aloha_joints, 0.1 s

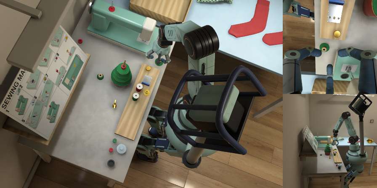R joints 46 10 134 15 30 -36, 215 -238 103, 1 0 -100, 92 -38 1, 46, tips 0 -31 132, 27 15 132, -27 15 132. Torso joints 227. Base. Camera 233 579 1637, -1 -36 -93, -93 -35 14
[0.796, 0.168, 2.347, 0.265, 0.517, -0.625, 0.32, 0.000, -0.031, 0.132, 0.027, 0.015, 0.132, -0.027, 0.015, 0.132, 0.227, 0.000, 0.000, 0.000]

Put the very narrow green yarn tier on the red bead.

[0.849, 0.276, 2.355, 0.333, 0.408, -0.746, 0.33, 0.000, -0.032, 0.133, 0.028, 0.016, 0.132, -0.028, 0.016, 0.132, 0.227, 0.000, 0.000, 0.000]
